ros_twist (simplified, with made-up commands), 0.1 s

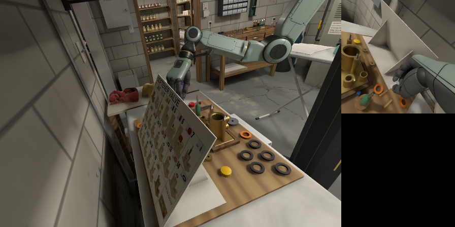R 617 136 151, 4 4 -100, 48 88 5, 6, tips 19 43 148, 31 69 150, 8 68 149, -14 52 68. Base. Camera 499 752 476, 24 -80 -55, -97 -20 -13

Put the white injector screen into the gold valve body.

twist: {linear: {x: -0.202, y: 0.105, z: -0.029}, angular: {x: 0.01, y: 0.00, z: 0.66}}
gripper: {position: 0.000}
thumb: {thumb_x: 0.000, thumb_y: 0.000, thumb_z: 0.000}
index: {index_x: 0.000, index_y: 0.000, index_z: 0.000}
middle: {middle_x: 0.000, middle_y: 0.000, middle_z: 0.000}
ring: {ring_x: 0.000, ring_y: 0.000, ring_z: 0.000}
cmd_vel: {linear: {x: 0.000, y: 0.000}, angular: {z: 0.00}}
